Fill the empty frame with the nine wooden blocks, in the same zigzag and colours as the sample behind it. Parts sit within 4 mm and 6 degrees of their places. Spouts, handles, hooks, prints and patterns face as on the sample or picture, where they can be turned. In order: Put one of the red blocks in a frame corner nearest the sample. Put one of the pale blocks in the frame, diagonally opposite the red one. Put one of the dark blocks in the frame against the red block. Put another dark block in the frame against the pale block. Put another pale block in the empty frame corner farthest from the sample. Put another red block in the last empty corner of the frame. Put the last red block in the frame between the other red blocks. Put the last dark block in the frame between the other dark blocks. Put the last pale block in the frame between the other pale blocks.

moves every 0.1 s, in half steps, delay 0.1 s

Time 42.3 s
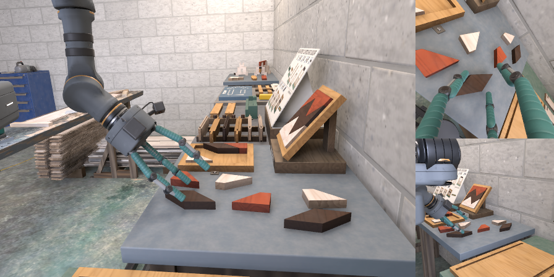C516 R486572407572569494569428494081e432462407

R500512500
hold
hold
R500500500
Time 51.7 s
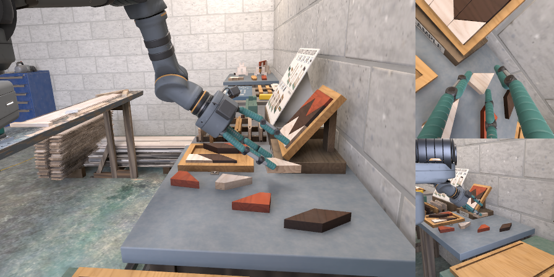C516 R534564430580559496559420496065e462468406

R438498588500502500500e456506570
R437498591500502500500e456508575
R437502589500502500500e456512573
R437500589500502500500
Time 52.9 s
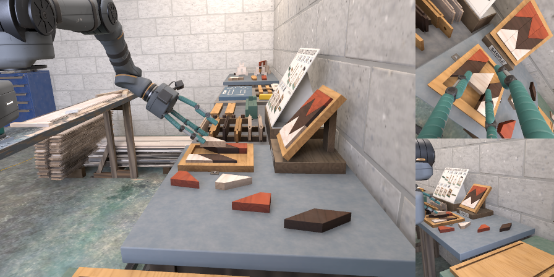C516 R493564487580560490559420493065e431479450

R476508534
R487506520
hold
hold
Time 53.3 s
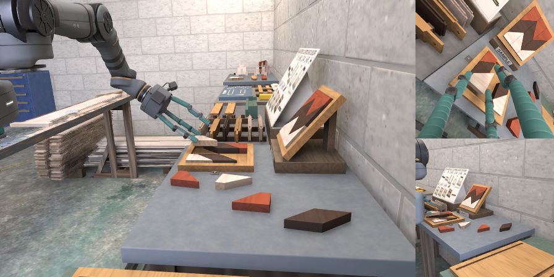C516 R488566494580560491559420493065e426483456

hold
hold
R498504501
R497510499500502500500
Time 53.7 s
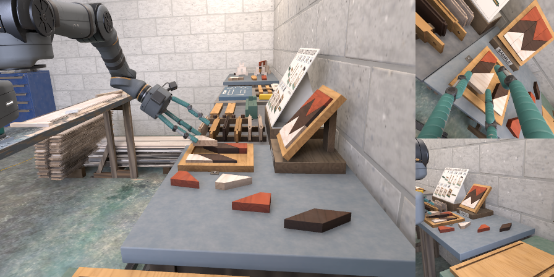C516 R488566494580560491559420493065e426483456

R499514498
R500516500
R501518502
R499516503
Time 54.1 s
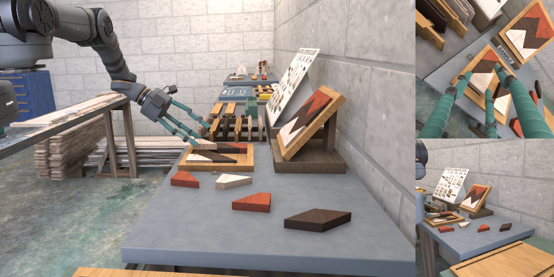C516 R488569494580560490559420492065e426486457

R498514505
R498512505
R498508505
R498504505500500500510
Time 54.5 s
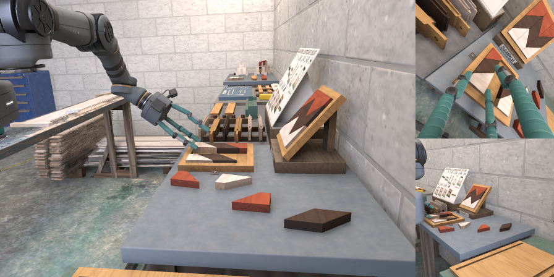C516 R488572494580560490559420492065e425489458

R499502503500498500505
hold
hold
hold
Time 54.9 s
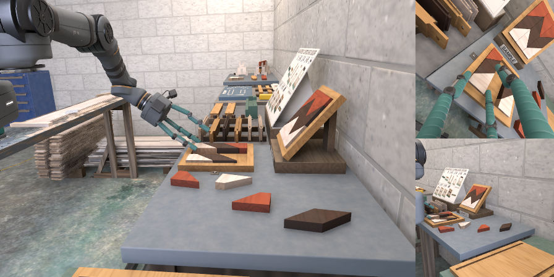C516 R488573495580559491559420493070e425489458

hold
R498492501
R500484500501502502500
R498478492506504504500e509478487
R497474479512510507492
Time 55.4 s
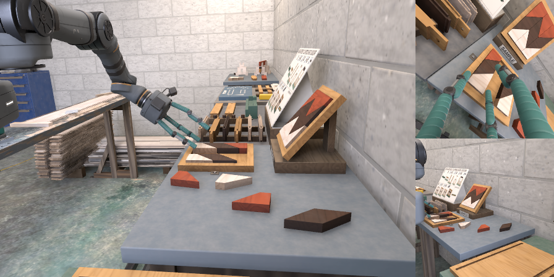C516 R487570495579560490560420491070e425488458

R495480458525520515500
R492492437536532523500
R489500419544542530500
R486504409547550537500
